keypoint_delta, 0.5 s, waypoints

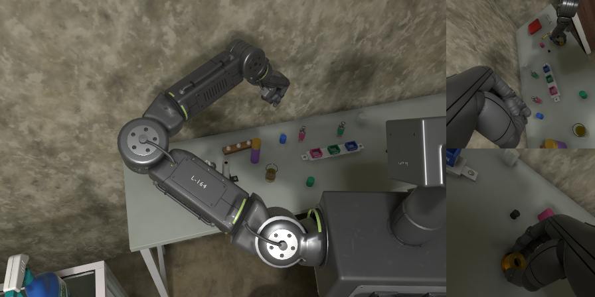R 628 1006 731, 0 100 0, 20 0 98, 19, tips 13 23 104, 20 54 105, 4 55 105, -9 35 47, -18 35 43. L 135 647 679, 0 100 0, -85 0 -53, 0, tips 17 -37 67, 14 -40 105, 5 -37 63, -8 -34 56, -18 -33 50. Base. Camera 1902, 0 78 63, 100 0 0

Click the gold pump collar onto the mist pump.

R500500500503500514497500486t499515496i499493498m501493498r500501500l500500500 L500500500t500500500i500500501m500500501r500500500l501500500 B500500500
